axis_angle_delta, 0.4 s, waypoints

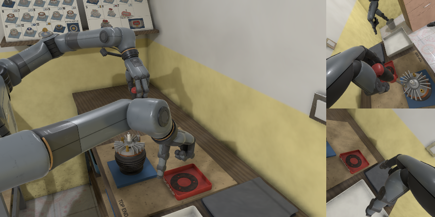R 517 -338 284, 0 1 -100, 94 35 0, 71, tips 17 -13 122, 29 105 124, 6 43 74, -13 40 66. L 549 21 351, -1 2 -100, -16 99 2, 39, tips 17 -19 124, 26 -75 124, 6 -74 125, -13 -40 61. Base. Camera 222 -862 738, 40 81 -43, 89 -45 -2

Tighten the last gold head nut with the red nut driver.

right position: 0.0 -0.2 -0.1; thumb: 0.0 0.0 0.0; index: 0.0 0.0 0.0; middle: 0.0 0.0 0.0; ring: 0.0 0.0 0.0
left position: -0.1 -0.3 0.0; rotation: 0.00 -0.02 1.00 46.6; gripper: 4.0; thumb: 0.0 0.0 0.0; index: 0.0 0.0 0.0; middle: 0.0 -0.1 0.0; ring: 0.0 0.0 0.5
